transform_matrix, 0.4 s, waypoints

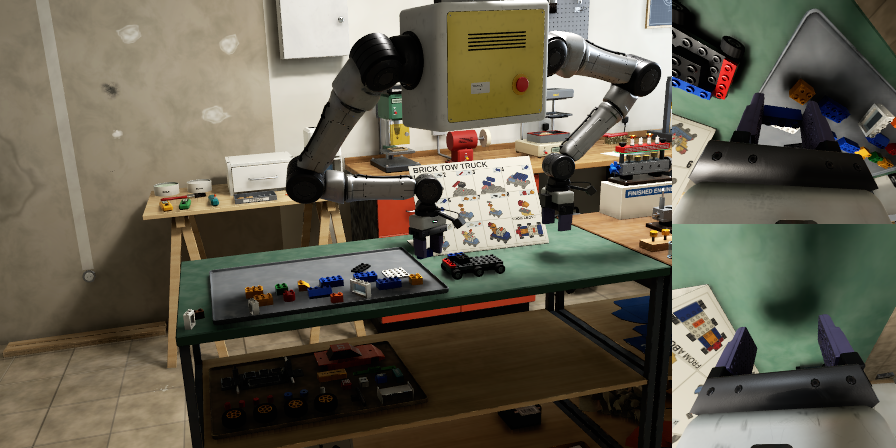R 140 -400 922, 0 0 -100, -98 19 0, 77. L 144 45 915, 0 0 -100, -21 98 0, 47. Camera -1247 892 1436, 89 -37 -26, -40 -92 -6
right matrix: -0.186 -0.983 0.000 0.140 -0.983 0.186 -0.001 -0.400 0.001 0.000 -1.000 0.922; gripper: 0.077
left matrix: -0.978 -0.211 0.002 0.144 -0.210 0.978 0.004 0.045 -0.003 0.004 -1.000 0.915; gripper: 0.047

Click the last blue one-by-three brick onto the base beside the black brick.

right matrix: -0.186 -0.983 0.000 0.140 -0.983 0.186 0.000 -0.400 0.000 0.000 -1.000 0.922
left matrix: -0.996 0.091 -0.002 0.125 0.091 0.996 0.002 -0.038 0.002 0.002 -1.000 0.916; gripper: 0.037
